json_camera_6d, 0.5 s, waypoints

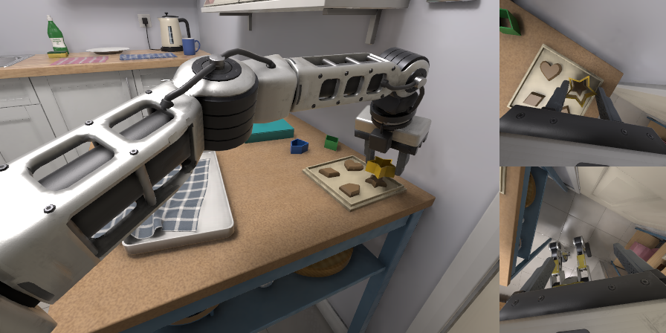R 323 35 126, 0 85 52, 88 24 -40, 110. L 285 -7 519, 29 65 70, 68 38 -63, 51. Base. Head 28 31. Camera 327, 0 -85 -52
{"right": {"position": [0.323, 0.035, 0.126], "rotation": [0.466, -0.461, 0.755, 0.885, 0.243, -0.398], "gripper": 0.110}, "left": {"position": [0.285, -0.007, 0.519], "rotation": [0.677, -0.659, 0.328, 0.677, 0.383, -0.629], "gripper": 0.051}, "base": [0.000, 0.000, 0.000], "head": [0.485, 0.548]}

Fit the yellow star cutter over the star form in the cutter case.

{"right": {"position": [0.323, 0.035, 0.126], "rotation": [0.466, -0.461, 0.755, 0.885, 0.243, -0.398], "gripper": 0.110}, "left": {"position": [0.285, 0.010, 0.530], "rotation": [0.677, -0.659, 0.329, 0.677, 0.382, -0.629], "gripper": 0.045}, "base": [0.000, 0.000, 0.000], "head": [0.484, 0.549]}
